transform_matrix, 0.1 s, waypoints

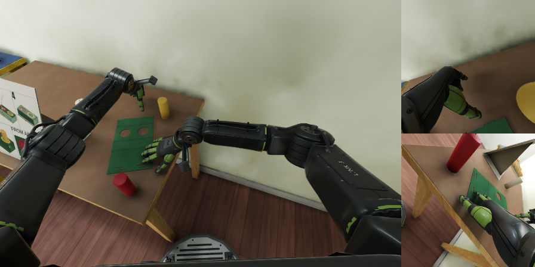R 426 95 -8, 12 -9 -99, 11 99 -8, 50, tips 69 88 87, 34 147 92, 6 159 94, -23 148 93, -49 122 85. L 721 247 41, 5 1 -100, -99 -12 -5, 61, tips 15 6 125, 15 -97 126, 6 -44 74, -10 -41 66, -22 -39 60. Base. Camera 99 -2 573, 62 -2 -79, -3 -100 0
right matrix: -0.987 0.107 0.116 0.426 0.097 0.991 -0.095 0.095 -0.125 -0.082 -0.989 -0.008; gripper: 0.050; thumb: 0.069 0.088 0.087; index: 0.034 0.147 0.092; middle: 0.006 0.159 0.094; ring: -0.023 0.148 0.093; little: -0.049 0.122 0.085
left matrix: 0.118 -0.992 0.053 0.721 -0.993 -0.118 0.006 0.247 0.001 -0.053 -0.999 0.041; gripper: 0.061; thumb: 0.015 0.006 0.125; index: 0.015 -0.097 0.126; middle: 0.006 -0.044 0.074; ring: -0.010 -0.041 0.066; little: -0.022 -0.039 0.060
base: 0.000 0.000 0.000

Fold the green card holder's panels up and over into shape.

right matrix: -0.988 0.108 0.107 0.425 0.092 0.985 -0.145 0.090 -0.121 -0.134 -0.984 -0.014; gripper: 0.035; index: 0.034 0.144 0.097; middle: 0.007 0.154 0.099; little: -0.050 0.123 0.081
left matrix: 0.118 -0.992 0.052 0.719 -0.993 -0.118 0.005 0.244 0.001 -0.052 -0.999 0.027; index: 0.015 -0.100 0.125; middle: 0.006 -0.044 0.075
